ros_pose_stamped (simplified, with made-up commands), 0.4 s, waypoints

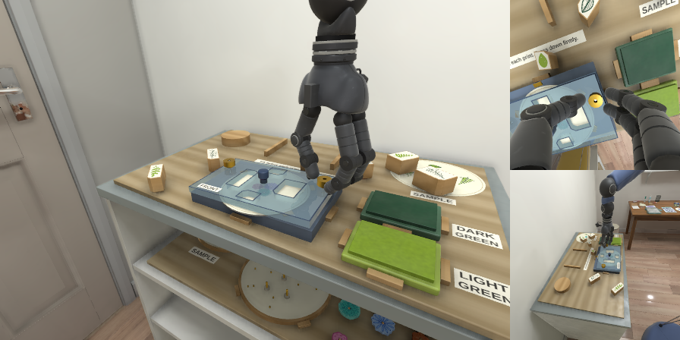R 701 -434 76, 1 0 -100, -31 -95 0, 31, tips 0 -28 176, 15 26 178, -15 26 178. Camera 321 -587 276, 70 57 -43, 61 -79 -5
pose: {position: {x: 0.7009, y: -0.4340, z: 0.0758}, orientation: {x: -0.988, y: 0.155, z: -0.003, w: 0.001}}
gripper: {position: 0.0311}
thumb: {thumb_x: 0.0000, thumb_y: -0.0276, thumb_z: 0.1762}
index: {index_x: 0.0152, index_y: 0.0261, index_z: 0.1780}
middle: {middle_x: -0.0152, middle_y: 0.0260, middle_z: 0.1779}

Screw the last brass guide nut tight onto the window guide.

pose: {position: {x: 0.6977, y: -0.4342, z: 0.0749}, orientation: {x: -0.972, y: -0.236, z: -0.005, w: 0.002}}
gripper: {position: 0.0317}
thumb: {thumb_x: 0.0000, thumb_y: -0.0278, thumb_z: 0.1762}
index: {index_x: 0.0152, index_y: 0.0262, index_z: 0.1782}
middle: {middle_x: -0.0152, middle_y: 0.0263, middle_z: 0.1777}
